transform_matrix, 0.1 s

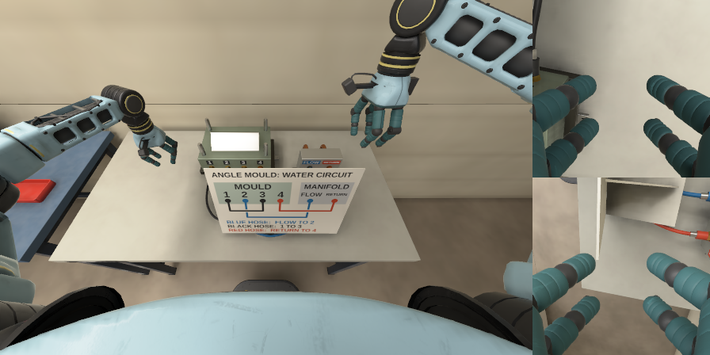R 446 -240 1229, -21 -2 -98, 97 9 -21, 35, tips 19 -26 131, 19 26 131, -19 25 131, -19 -25 131. L 537 359 1039, 0 0 -100, -21 98 0, 34, tips 19 25 131, 19 -25 131, -19 -25 131, -19 26 131. Base. Head 0 56. Camera 126 0 1527, 56 0 -83, 0 -100 0
right matrix: -0.088 0.973 -0.214 0.446 0.996 0.085 -0.022 -0.240 -0.003 -0.215 -0.977 1.229; gripper: 0.035; thumb: 0.019 -0.026 0.131; index: 0.019 0.026 0.131; middle: -0.019 0.025 0.131; ring: -0.019 -0.025 0.131
left matrix: -0.978 -0.210 0.000 0.537 -0.210 0.978 -0.001 0.359 0.001 -0.001 -1.000 1.039; gripper: 0.034; thumb: 0.019 0.025 0.131; index: 0.019 -0.025 0.131; middle: -0.019 -0.025 0.131; ring: -0.019 0.026 0.131
base: 0.000 0.000 0.000
head: 0.000 0.976

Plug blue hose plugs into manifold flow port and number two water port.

done
